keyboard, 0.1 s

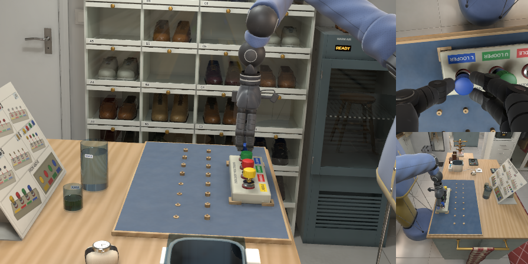R 164 512 1623, 0 100 0, -18 0 -98, 21, tips 0 -22 176, 15 21 177, -15 22 178. Camera 610, 1 29 96, 100 -4 0

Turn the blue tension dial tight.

> e11 x15
